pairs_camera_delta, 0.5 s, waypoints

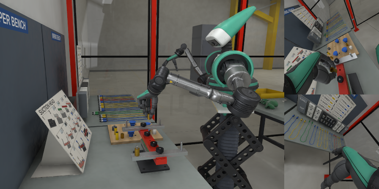R 239 -212 1810, -1 98 21, -98 -4 17, 96, tips 15 -12 123, 21 106 124, 4 106 125, -13 107 122, -28 104 102. L 33 93 970, -3 97 23, 48 21 -85, 9, tips 14 -34 124, 24 -59 125, 6 -58 125, -10 -43 56, -22 -42 51. Base. Camera 463, 1 -98 -20

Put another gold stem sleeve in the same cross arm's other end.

R: position x=+0 y=+0 z=+0 rotation rx=+0.1 ry=+0.0 rz=+0.0 thumb thumb_x=+0 thumb_y=+0 thumb_z=+0 | L: position x=+108 y=+43 z=-173 rotation rx=+0.1 ry=-3.1 rz=-1.2 grip=-9 thumb thumb_x=+2 thumb_y=-11 thumb_z=-4 index index_x=-1 index_y=+7 index_z=-2 middle middle_x=+0 middle_y=+5 middle_z=-2 ring ring_x=+0 ring_y=+0 ring_z=+0 little little_x=+1 little_y=+1 little_z=+0 | base forward=+0 left=+0 turn_left=+0.0
